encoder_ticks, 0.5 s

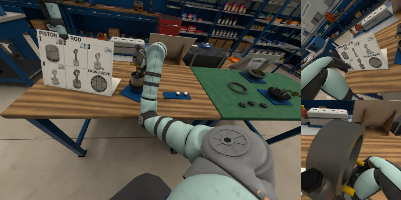R joints 62 4 39 105 39 -143 101, 598 -346 133, 38 46 -80, 45 -85 -28, 16, tips 13 20 104, 13 60 105, 5 36 62. L joints 146 36 -81 80 136 -112 112, 464 -60 397, 0 0 -100, -100 0 0, 81, tips 13 10 103, 18 -89 104, 3 -90 105. Torso joints 193. Base. Camera 161 -55 463, 50 -47 -73, -59 -80 11
2749,2099,2494,3237,2487,416,3201,16,13,20,104,13,60,105,5,36,62,3706,2460,1122,2958,3597,777,3320,81,13,10,103,18,-89,104,3,-90,105,193,0,0,2048

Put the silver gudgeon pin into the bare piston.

2752,2078,2486,3258,2474,400,3209,19,14,17,105,13,60,105,5,36,62,3705,2464,1122,2962,3596,778,3319,81,13,10,103,18,-89,104,3,-90,105,194,0,0,2048
